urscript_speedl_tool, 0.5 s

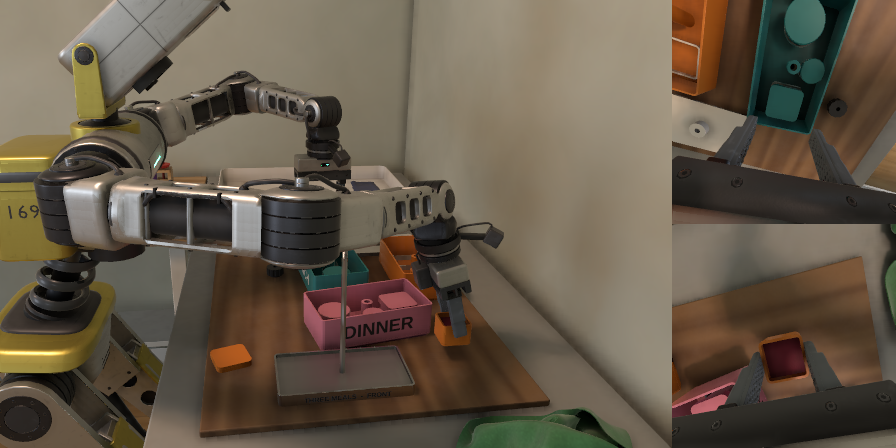R 196 454 823, 26 97 4, 14 0 -99, 47. L -23 386 1161, 0 100 -1, -97 0 -25, 63. Base. Camera 1310, 1 34 94, 100 -2 0

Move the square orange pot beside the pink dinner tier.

speedl(in_tool([-0.013, -0.009, 0.014, 0.00, -0.01, -0.01]), a=5) # right
rq_move(150) # right
speedl(in_tool([0.000, 0.000, 0.000, 0.00, 0.00, 0.00]), a=5) # left
rq_move(108) # left
set_base([0.000, 0.000, 0.000])
